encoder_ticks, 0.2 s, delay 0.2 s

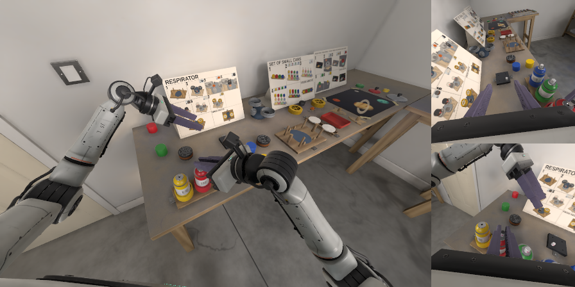R joints 24 10 -40 125 -149 78 0, 434 87 155, 44 69 -57, 84 -54 0, 12. L joints 45 31 -22 89 -105 77 -34, 609 134 187, 39 -69 -61, -87 -50 0, 63. Torso joints 380. Base. Head 6 45. Camera 151 8 532, 71 7 -71, 10 -99 0
2319,2158,1593,3466,350,2935,2051,12,2560,2398,1798,3056,851,2929,1663,63,380,0,0,2048,2114,2558

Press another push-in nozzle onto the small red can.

2298,2169,1585,3450,343,2900,2037,0,2561,2397,1797,3053,851,2928,1661,63,380,0,0,2048,2114,2558
